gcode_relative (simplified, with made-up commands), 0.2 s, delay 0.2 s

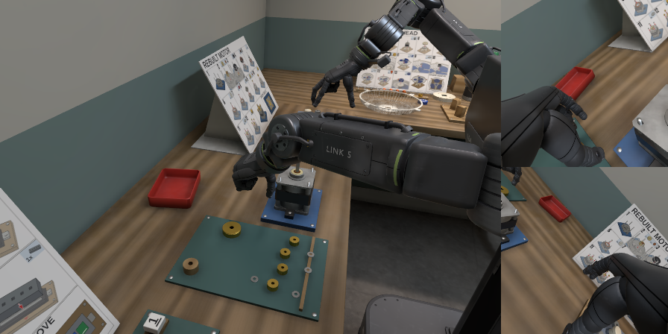R 452 -118 173, 0 0 -100, 98 18 0, 81, tips 13 -11 103, 20 88 105, 6 90 105, -8 34 56, -18 33 50. L 573 223 91, -6 -22 -97, -97 25 1, 28, tips 13 -11 104, 13 -68 106, 6 -36 62, -8 -34 56, -18 -33 49. Base. Camera 438 774 482, 23 -83 -51, -96 -27 2

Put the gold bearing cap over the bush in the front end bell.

T1 G91 G1 X0.1 Y0.3 Z0.0
T2 G91 G1 X7.1 Y8.5 Z-14.8 A0.2 B-0.1 C0.2 S28.0
